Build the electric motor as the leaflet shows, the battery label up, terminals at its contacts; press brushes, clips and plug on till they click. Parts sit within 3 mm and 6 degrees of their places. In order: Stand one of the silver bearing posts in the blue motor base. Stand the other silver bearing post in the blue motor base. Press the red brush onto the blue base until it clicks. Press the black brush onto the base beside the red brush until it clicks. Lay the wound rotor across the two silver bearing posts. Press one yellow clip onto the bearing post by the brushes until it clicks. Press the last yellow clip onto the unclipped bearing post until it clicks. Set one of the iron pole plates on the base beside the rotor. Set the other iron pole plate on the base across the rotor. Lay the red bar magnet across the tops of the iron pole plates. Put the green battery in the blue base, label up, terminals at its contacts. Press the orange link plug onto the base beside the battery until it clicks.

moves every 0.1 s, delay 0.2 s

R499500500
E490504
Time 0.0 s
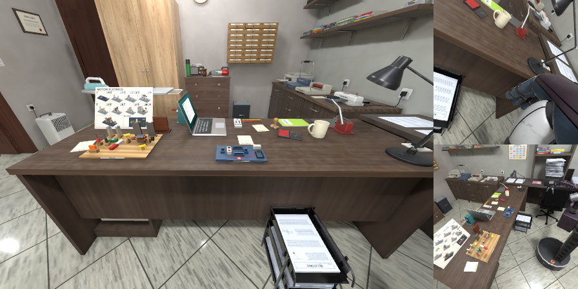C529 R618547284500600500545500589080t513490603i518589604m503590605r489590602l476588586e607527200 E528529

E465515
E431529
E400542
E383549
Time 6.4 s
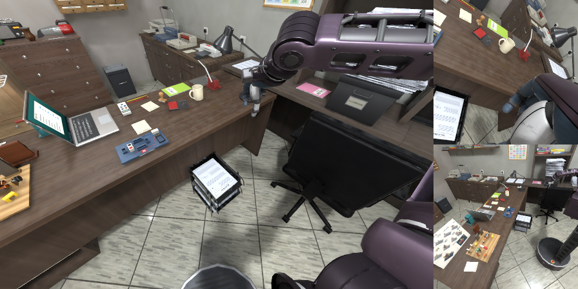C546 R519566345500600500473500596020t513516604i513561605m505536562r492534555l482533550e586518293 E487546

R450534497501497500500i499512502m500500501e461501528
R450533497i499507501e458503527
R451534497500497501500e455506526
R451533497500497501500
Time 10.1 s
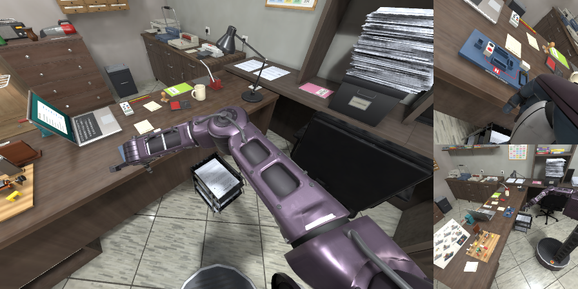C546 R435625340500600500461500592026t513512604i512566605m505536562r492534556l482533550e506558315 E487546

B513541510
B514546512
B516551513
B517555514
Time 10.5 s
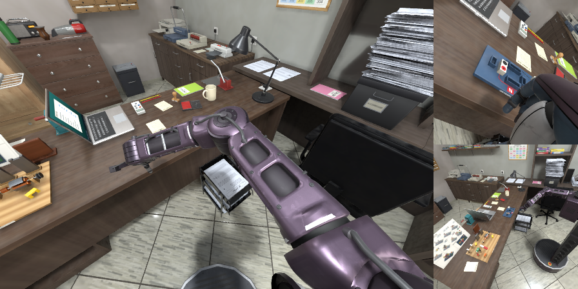C546 R435625340500600500461500592026t513512604i512566605m505536562r492534556l482533550e505558315 E487546

B519559514
B520563515
B521566516
B521568517
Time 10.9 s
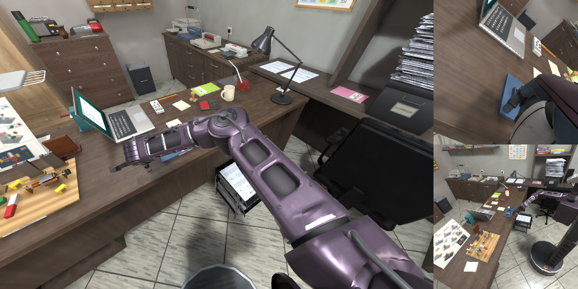C546 R435625340500600500461500592026t513512604i512566605m505536562r492534556l482533550e504558315 E487546

B522571518
B522572518
B523574518
B523574518
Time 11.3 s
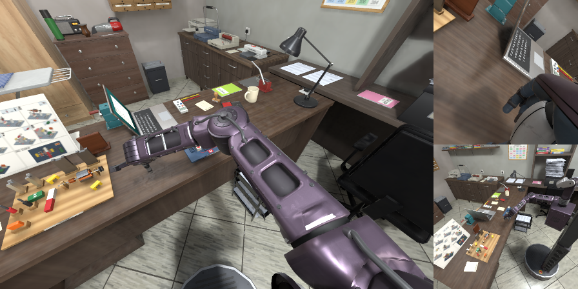C546 R435625340500600500461500592026t513512604i512566605m505536562r492534556l482533550e504558315 E487546

B522574518
B522572518
B522572518
B522570517
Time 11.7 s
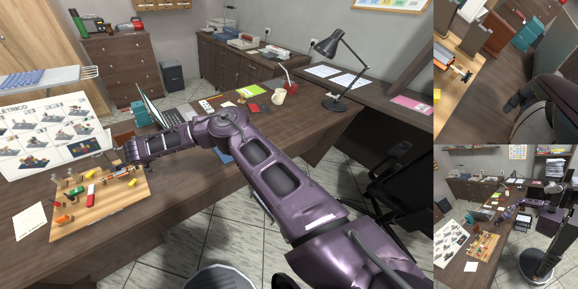C546 R435625340500600500461500592026t513512604i512566605m505536562r492534556l482533550e505558315 E487546

B521567516
B520564516
B518560515
B518558514
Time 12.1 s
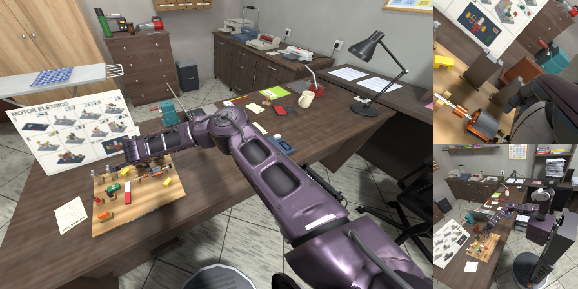C546 R435625340501600500461500592026t513512604i512566605m505536562r492534556l482533550e506558315 E487546

B516553513
B515548512
B514543511
B512537509
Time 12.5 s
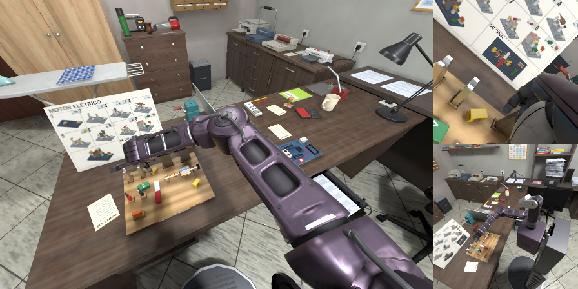C546 R435625340501600500461500592026t513512604i512566605m505536562r492534556l482533550e507558315 E487546

B510532508
B508526506
B507520505
B504513503
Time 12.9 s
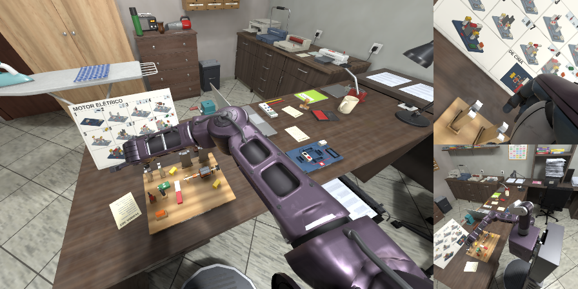C546 R435625340501600500461500592026t513512604i512566605m505536562r492534556l482533550e508558315 E487546

B502507502
hold
hold
hold
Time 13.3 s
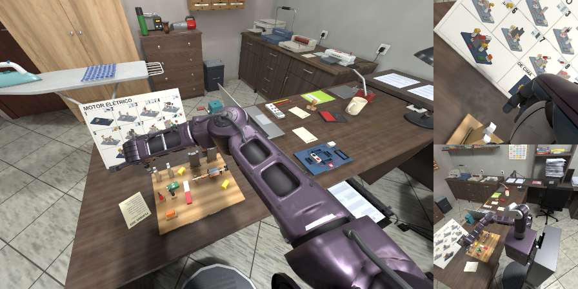C546 R435625340501600500461500592026t513512604i512566605m505536562r492534556l482533550e509558315 E487546

hold
hold
hold
hold
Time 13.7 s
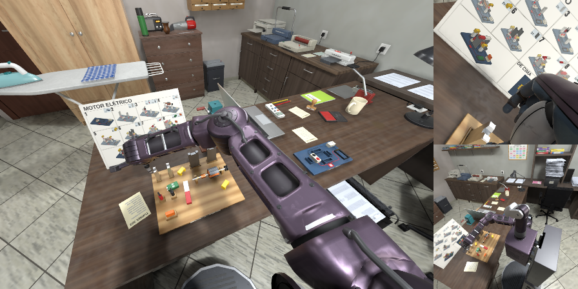C546 R435625340500600500461500592026t513512604i512566605m505536562r492534556l482533550e509558315 E487546

R501506502e503508500
R501512505500499501500e505520501
R502517507501499502500e507526501
R502519507501499502500e507528499
R501519505e504525497
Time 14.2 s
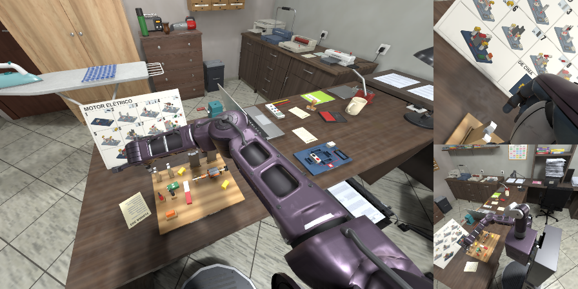C546 R435628342500600500460500592026t513512604i512566605m505536562r492534556l482533550e510564315 E487546

R500520501e502526495
R499519499e501521495
R500514499e501516496
R500508499
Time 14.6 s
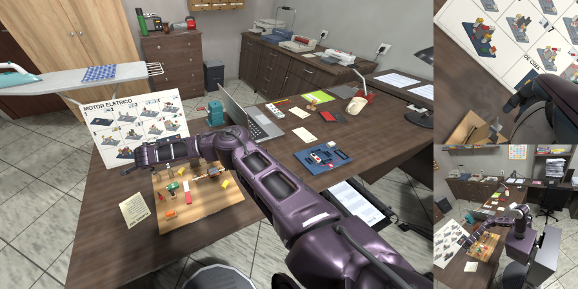C546 R436636343498600500460499592026t513512604i512566605m505536562r492534556l482533550e511574314 E487546

hold
hold
hold
Rt500506501i500495500
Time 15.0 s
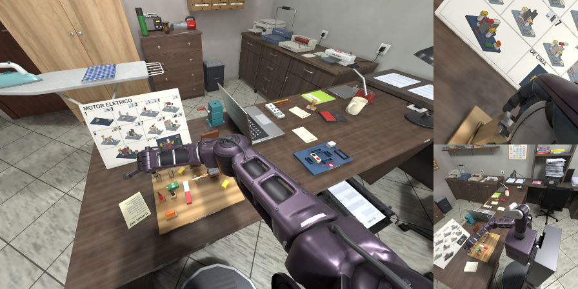C546 R436639344498600501460499592026t513512604i512566605m505536562r492534556l482533550e511576313 E487546

hold
Ri500494500
Rt500505500i500494500
Rt500505500i500494500
Rt500505500i500494500
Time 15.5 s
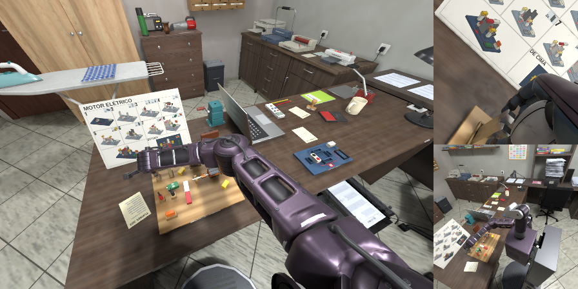C546 R436639344498600501460499592019t513517605i513561606m505536562r492534556l482533550e511576313 E487546

Rt500501500
Rt501511497i502488497m500500499r500500499l500500499
Rt502522493i504479492m500500497r500500497l500500498
Rt503531487i505472487l501500498
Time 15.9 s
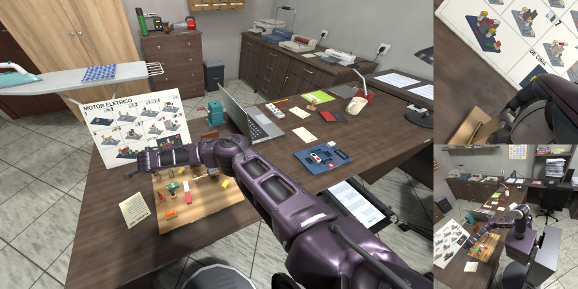C546 R436639344498600501460499592014t513519605i513556606m505536562r492534556l482533550e511576313 E487546

R500495498t503530488m500500497l501500498
R500486499t503530488i504472487m500500497r500500498l501501498e503497502
R503479496r500500498
R510477492m500500497r500500498l500500498
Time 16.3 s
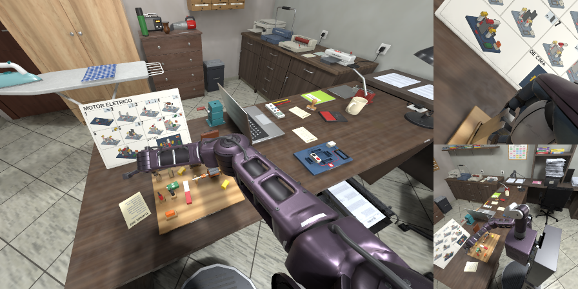C546 R436637343498600501460499592012t513521604i513555605m505536558r492534553l482533547e512576313 E487546

R521478485
R534480479m500500497r500500498l500500498e536486513
R545483475e542477514
R551486476e541466512
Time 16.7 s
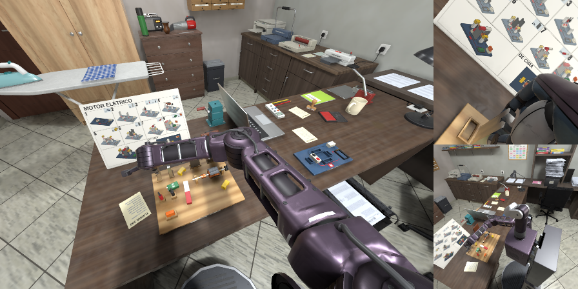C546 R444628338498600501460498592012t513521605i512555605m505536555r492534550l482534545e522572317 E487546

R555489479m500501499r500501498l500501498e541457509
R558491483e544462505
R560493487
R561493491e556485495
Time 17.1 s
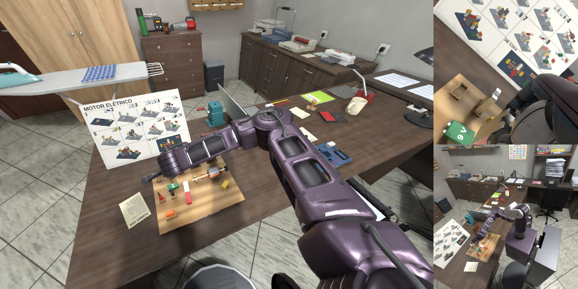C546 R465624331498600502460498592012t513521605i512555605m506537554r492534548l482535543e538557321 E487546

R560494495499501499500m500501499r500501499e559488491
R560495498e560491485
R559496501
R559497504
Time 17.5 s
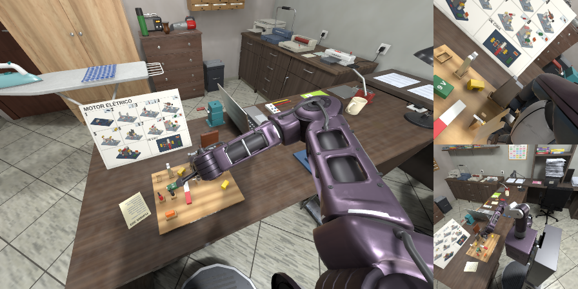C546 R489622329498600501461498592013t513521605i512555605m506538553r492535547l482535543e562554318 E487546

R558495508
R559497511
R558498513500501499500
R557498515
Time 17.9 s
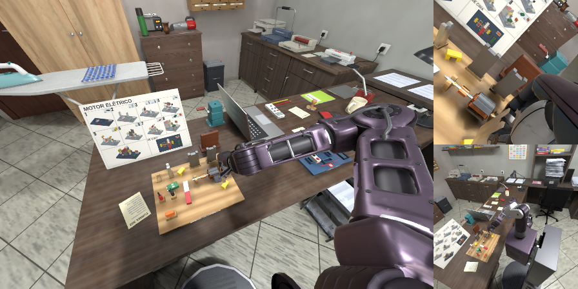C546 R513620332498600501461499592013t513521605i512555605m506538552r492535547l482535543e586552306 E487546

R556499516
R555499518500501499500
R556500519
R556500521
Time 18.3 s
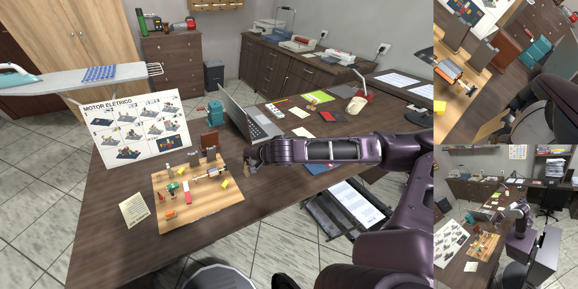C546 R535620339499600501462499592013t513521605i512555605m506538552r492535547l482535543e602553289 E487546

R555500522500500499500
R554500523
R553501523
R554502523500501499500
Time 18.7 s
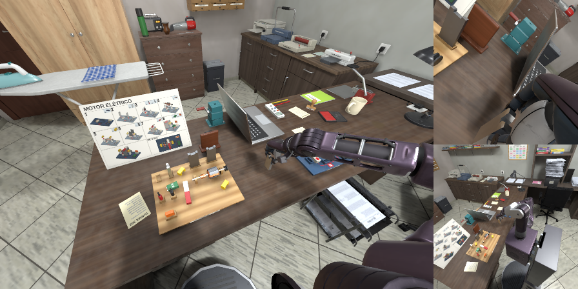C546 R558620348499600500462499592013t513521605i512555605m506538552r492535547l482535543e609555278 E487546

R554502524
R554503524
R553504523
R554505523
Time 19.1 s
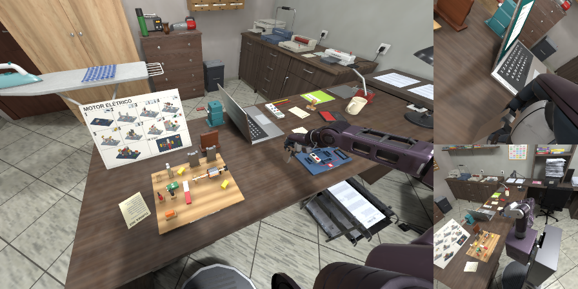C546 R580621358499600500463500593013t513521605i512555605m506538552r492535547l482535543e609556277 E487546

R553506522
R552508520
R544511516
R534513511
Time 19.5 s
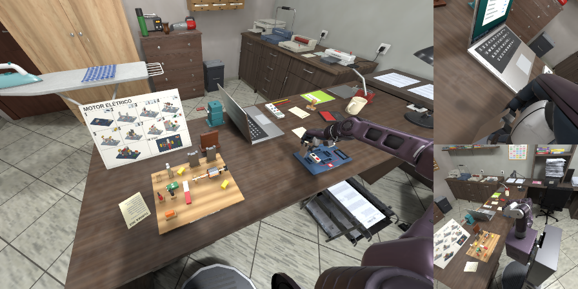C546 R599624366499600500463500593013t513521605i512555605m506538552r492535547l482535543e607557282 E487546

R520515506
R509516502
R501513499
R499507498
